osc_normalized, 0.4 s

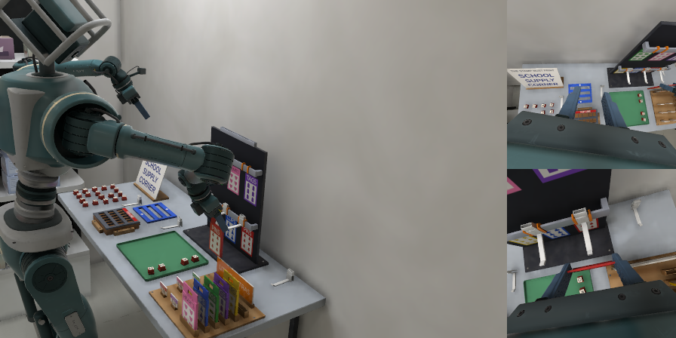R 487 -138 162, 50 0 -87, 0 -100 -1, 74. L 441 326 416, 55 -15 -82, -26 -97 0, 40. Base. Camera -289 -1354 866, 56 76 -34, 82 -57 7

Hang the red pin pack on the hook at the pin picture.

[0.055, 0.008, -0.114, 0.000, 0.000, 0.000, -0.28, 0.000, 0.000, 0.000, 0.000, 0.000, 0.000, 0.28, 0.000, 0.000, 0.000]
